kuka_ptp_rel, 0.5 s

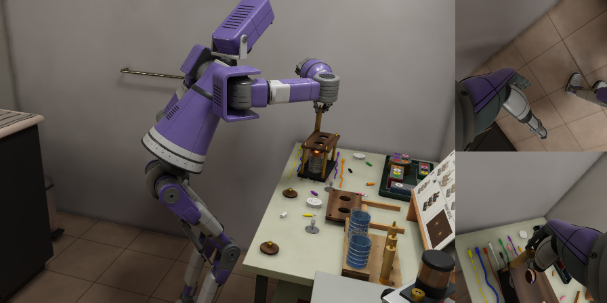R joints 121 15 -86 92 57 -90 83, 574 28 1015, -1 1 -100, 99 -12 -1, 15, tips 11 29 124, 24 61 125, 5 57 124, -10 43 55. L joints -4 24 13 63 43 -59 19, 17 365 486, -53 -60 -60, -30 -52 80, 96, tips 15 12 123, 21 -106 124, 4 -106 125, -13 -107 122. Torso joints 408. Base. Camera -553 -1482 1512, 38 85 -37, 92 -39 5

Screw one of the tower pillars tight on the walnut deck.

R: PTP_REL {A1 -0.35, A2 -5.73, A3 0.45, A4 -6.30, A5 -0.30, A6 -10.02, A7 12.62}
R: GRIP(0.1)
R: SET_thumb({thumb_x 1.6, thumb_y 0.4, thumb_z -0.2})
L: PTP_REL {A1 -0.05, A2 0.00, A3 0.01, A4 0.13, A5 -0.03, A6 -0.04, A7 0.07}
